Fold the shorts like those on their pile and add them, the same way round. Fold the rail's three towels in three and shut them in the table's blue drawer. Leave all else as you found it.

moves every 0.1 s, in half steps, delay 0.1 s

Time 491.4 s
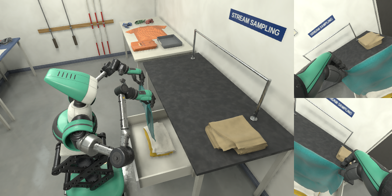C538 R493669456522596517593474525001t516537624i522551626m508553626r487547622l473549610e457686377 L479669508528596496407526476000t515463624i522448626m502452625r487453621l472451609e412671572

hold
hold
hold
hold
hold
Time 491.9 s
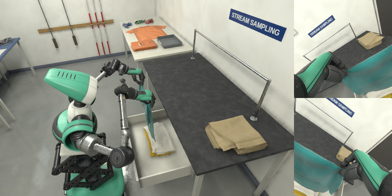C538 R493669456522596517593474525001t516537624i522551626m508553626r487547622l473549610e457686377 L479669508528596496407526476000t515463624i522448626m502452625r487453621l472451609e412671572

hold
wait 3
R498510500 L498510500
R498522502 L498522502
R500528502500500502500 L500530504500500502500
R500530504 L500530504
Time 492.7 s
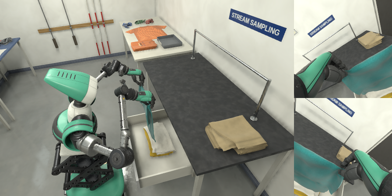C538 R493671456522596517593474525001t516537624i522551626m508553626r487547622l473549610e457687376 L479671508528596496407526476000t516463624i522448626m502452625r487453621l472451609e411672573

R498532504 L500532502
R498536502 L498534502500500502500
R498536502500500502500 L498536502
R498536502 L498538502500502502500
R500538502500500502500 L500538504500502502500
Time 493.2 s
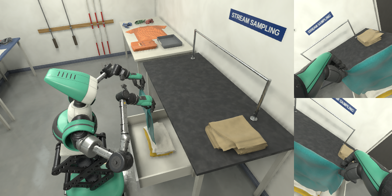C538 R492680457521596517594475525001t516537624i522551626m508553626r487547622l473549610e456691374 L479680508527596496406525475000t515463624i522448626m502452625r487453621l472451609e410677575

R500538504 L500538504
R498536504498498502500 L498538502500500502500
R498536502 L498538502500500502500e491512509
R500536502500500502500 L500536502500500504500
R500534502500500504500 L500534502
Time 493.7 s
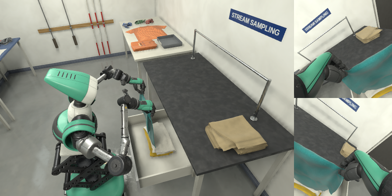C538 R492690457519597516594477526001t516536624i522551626m508553625r487547622l473549610e454696371 L479690509525597495406523476000t516463624i522448626m502452625r487453621l472451609e408682578

R500532500 L500532502500502502500
R500530500500500502500 L500530502
R502528500 L502528502500500502500
R504526502 L504526500
R510522503 L510524501
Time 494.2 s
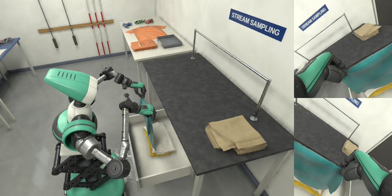C538 R492699458517597516594479526001t516536624i522551626m508553625r487547622l473549610e452699369 L479699510523597495405521477000t516463624i522448626m502452625r487453621l472451609e407685579

R514522504 L514522504
R518520504e498502498 L517520506
R521520507 L521520507
R529520508 L527520507
R535520510 L535520510e502504498
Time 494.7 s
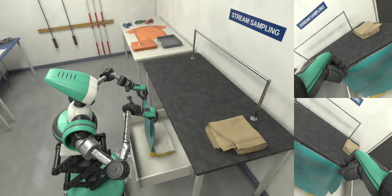C538 R496705459517597516594479526001t516536624i522551626m508553625r487547622l473549610e451701368 L483705511522597495405521477000t516463624i522448626m502452625r487453621l472451609e408689579

R539522511 L539522513
R539524511 L539524513
R539528511 L537528513
R537530511 L537530511
R535530510 L537530511
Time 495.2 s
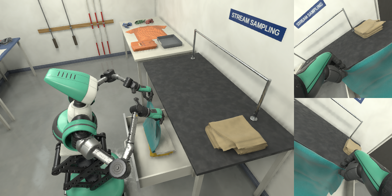C538 R506711461517597516594479526001t516536624i522551626m508553625r487547622l473549610e453704371 L492711513522597495405520477000t516463624i522448626m502452625r487453621l472451609e409691578

R533530508 L535530508
R531530508 L531528510500500498500
R529530508500500498500 L529530510
R529528508 L527528507500500496500
R527526507502500496500 L525528507
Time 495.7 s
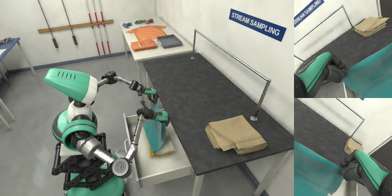C538 R515720464517597516594479526001t516536624i522551626m508553625r487547622l473549610e454707374 L502719516523597495405521477000t516463624i522448626m502452625r487453621l472451609e411695576

R525526507 L525528507
R523526507 L523526507
R521524507500500498500 L521526507500500498500e504504497
R522524505 L519526506
R520524504 L519522506500500498500
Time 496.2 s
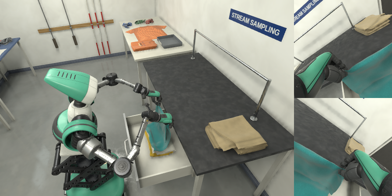C538 R522727466519597516594477526001t516536624i522551626m508553625r487547622l473549610e455710377 L508727518524597495405522477000t516463624i522448626m502452625r487453621l472451609e412698575

R518524504500500498500e502502504 L517522506
R516522504 L516520504500500498500
R514518504 L514518504
R512518503 L514518504500500498500
R512516503500500498500 L512518503
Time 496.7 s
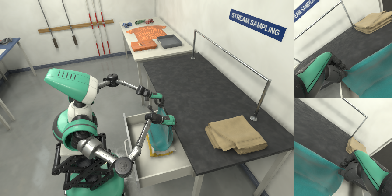C538 R527733467520597516594477526001t516536624i522551626m508553625r487547622l473549610e455712378 L513732519525597495406523477000t516463624i522448626m502452625r487453621l472451609e414700574

R510514503 L510516503
R508512503 L508512503500500498500
R504506500 L504506502
hold
hold
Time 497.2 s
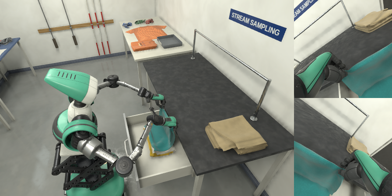C538 R529737468520597516594476526001t516536624i522551626m508553625r487547622l473549610e455714380 L516736520526596495406524477000t516463624i522448626m502452625r487453621l472451609e414702573

hold
R500500500
hold
hold
hold
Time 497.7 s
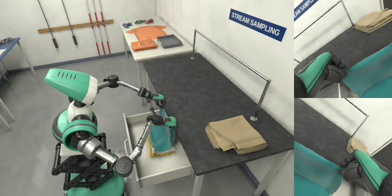C538 R529737468521596516594476526001t516536624i522551626m508553625r487547622l473549610e455714380 L516736520526596495406524477000t516463624i522448626m502452625r487453621l472451609e414702573

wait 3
R496492500 L496492500
R494484499 L494484497
R490476499 L490476497500498502500
R488472497502502502500 L488474497
R486470496 L486470496
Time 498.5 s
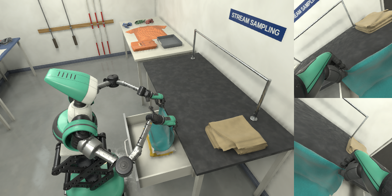C538 R528733468520596517594476526001t516536624i522551626m508553625r487547622l473549610e455713379 L514733520525597495406524476000t516463624i522448626m502452625r487453621l472451609e414701573

R484468496500500502500 L482468496500500502500
R480466496 L480464496
R478464495500498504500 L479464493500500504500e498478504
R476464495 L479464493500500504500
R477464493498500504500 L477466493500502504500
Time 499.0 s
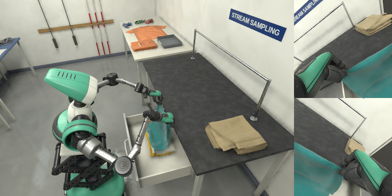C538 R523725467518597517594478525001t516536624i522551626m508553625r487547622l473549610e456710378 L509725518524597495405522476000t515463624i522448626m502452625r487453621l472451609e413698574

R477468493497500506500 L477468493499502506500
R479470493 L477470493
R479476493500500504500 L479474493500500504500
R481480494 L482478496
R490486497500498502500 L490486497500500502500
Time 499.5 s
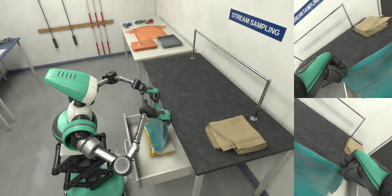C538 R517718465515598516595482525001t516536624i522551626m508553625r487547622l473549610e456707377 L504717517520598494405518477000t516463624i522448626m502452625r487453621l472451609e412694575

R496494500 L496496500
hold
hold
hold
hold
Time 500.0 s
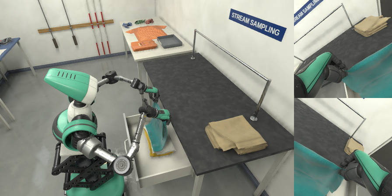C538 R516717465514598516595482526001t516536624i522551626m508553625r487547622l473549610e456706377 L503716516520598494404518477000t516463624i522448626m502452625r487453621l472451609e412693575

hold
hold
hold
hold
hold
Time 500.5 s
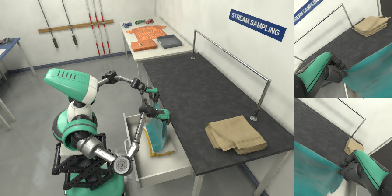C538 R516717465514598516595482526001t516536624i522551626m508553625r487547622l473549610e456706377 L503716516520598494404518477000t515463624i522449626m502452625r487453621l472451609e412693575

hold
hold
hold
hold
hold
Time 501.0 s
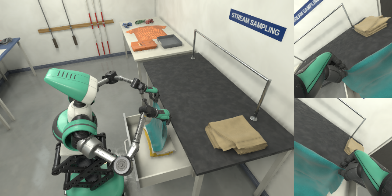C538 R516717465514598516595482526001t516536624i522551626m508553625r487547622l473549610e456706377 L503716516520598494404518477000t516463624i522449626m502452625r487453621l472451609e412693575

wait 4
R504504500 L504504500
R510510503500502498500 L510510501
R512516503 L514516504500500498500
R514518504500500498500 L514518504
R516520504500500498500 L514520504500500496500
R516520504500500496500 L516520504
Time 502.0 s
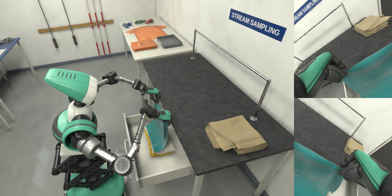C538 R519720465515598516595481526001t516536624i522551626m508553625r487547622l473549610e456708377 L505719517520598494405519477000t516463624i522449626m502452625r487453621l472451609e413695575

R516522504 L518522504500500496500
R516524504500500496500e500504500 L516524504500500496500
R516526504500502496500 L516526504500500496500e500506500
R516526502502502496500 L516528504500500496500
R516528504502500496500 L518528504
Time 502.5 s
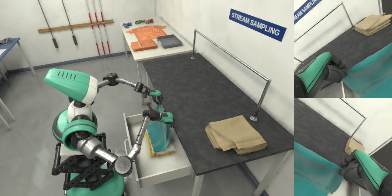C538 R523726466518597516594478525001t516536624i522551626m508553625r487547622l473549610e456709378 L510726518523597495405521477000t516463624i522448626m502452625r487453621l472451609e413698574

R518532504 L517532506
R518532504500500498500 L517532506500500498500
R516534504 L516532504
R510534503500500498500 L510534501500500498500
R508532501 L506532501
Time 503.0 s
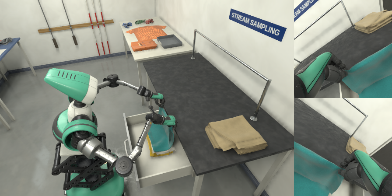C538 R528734467520597516594477525001t516536624i522551626m508553625r487547622l473549610e455713379 L515734519525597495405523477000t516463624i522448626m502452625r487453621l472451609e414701573

R502530498 L502532500
R500530498 L500532500
R496530498 L496530498
R494530497 L494530497e498506502
R492530497 L490530497
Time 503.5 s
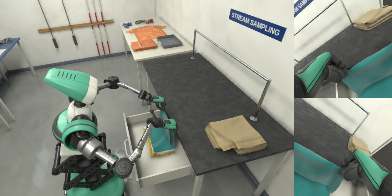C538 R529743467520597516594476525001t516536624i522551626m508553625r487547622l473549610e454716379 L515743519525597495406524477000t516463624i522448626m502452625r487453621l472451609e414705572

R486532496 L488530497
R480532496e489504489 L481532494
R475532493500500502500 L475532493500500502500
R473532491 L471532492
R473532491500500502500 L473532493
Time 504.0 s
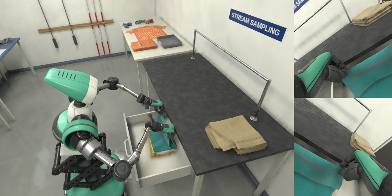C538 R525751466520597517594476525001t516536624i522551626m508553625r487547622l473549610e451718376 L511751518525597495406523477000t516463624i522448626m502452625r487453621l472451609e412708573

R473528493500500502500 L473530493500500502500
R475526493498500502500 L475526493
R474524495498500504500 L477524493500500502500
R476522495 L479520493500500502500
R479520493500498502500 L479520493500500504500
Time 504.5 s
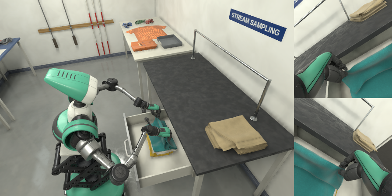C538 R518759464518597515594478525001t516536624i522551626m508553625r487547622l473549610e448721373 L505759516524597495405522477000t516463624i522448626m502452625r487453621l472451609e409711575

R481518494500498502500 L478518495
R481514494500500502500 L478516495500500502500
R480514496500500502500 L480514496
R484512496500500502500 L483512494500502502500
R486510496 L487510494
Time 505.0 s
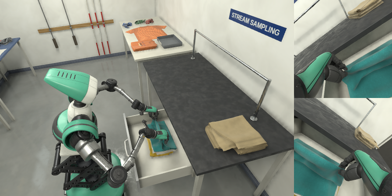C538 R512764463517597515595480525001t516536624i522551626m508553625r487547622l473549610e445722370 L499763515522597494405520476000t516463624i522448626m502452625r487453621l472451609e407713575

L492506497500500502500
R496502498
hold
hold
hold
R492504499 L494504499e500496504
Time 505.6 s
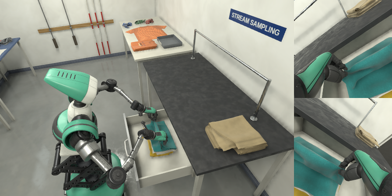C538 R511765462516598515595481525001t516536624i522551626m508553625r487547622l473549610e444722370 L497765514521598494405519477000t516463624i522448626m502452625r487453621l472451609e406714576

R486510498 L486512498e495498505
R478516495500500502500 L478516495
R474518495 L474518495500502500500
R471522492 L472522495
R471522492498500502500e491498489 L473524493500502502500
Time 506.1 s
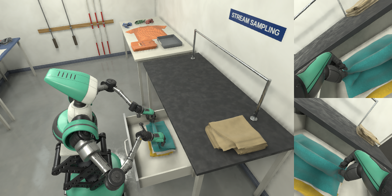C538 R506769461515598515595481525001t516536624i522551626m508553625r487547622l473549610e443723368 L493768513521598494404519478000t516463624i522448626m502452625r487453621l472451609e405714577

R468524494 L471524492
R470522494500500504500 L470522494500502502500
R468522494 L470522494500502504500
R471520492500500504500 L472518495
R472518495 L474518495500500504500
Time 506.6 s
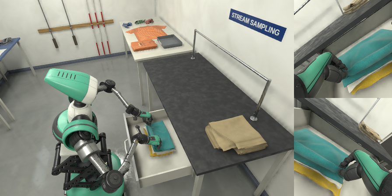C538 R498775460513598515595484525001t516536624i522551626m508553625r487547622l473549610e440723365 L485774511519598493404517479000t516463624i522449626m502452625r487453621l472451609e401717578

R476516495498500504500 L476516495
R480512496 L480512496498500502500
R484510496 L484510496498502502500
R490506497
L496502500
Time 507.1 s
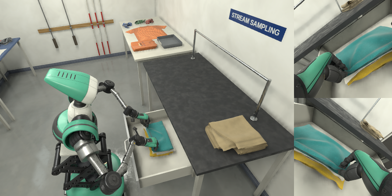C538 R493778458511598513596486525001t516536625i522551626m508553625r487547622l473549610e438724364 L480778510517598492403515479000t516463624i522449626m502452625r487453621l472451609e399719579

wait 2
Rt504541478i497476488r500500499 Lt505460478
R498498500500502500500t503529486i498486493m497494496r500506500l499505500 L500498498t503471487i498516492m502503497r500494501l499494501
Rt500505497i499505499m497508499r499516501l496516501 Lt500496498i499496499m501488501r499486501l498485501
R500498500t499486500i499517500m498512499r500522500l499524500 L500496500t500515500i501483500m501480501r500475502l500479500
R500496500t499483500i499520499m499518500r501515499 L500496500t500519500i502482500m501480500r501484500l501482499
R500494500t499481501i499518499m499515501r501509499l502510499 L500494500502498500500t500518501i501483499m501485500r501492499
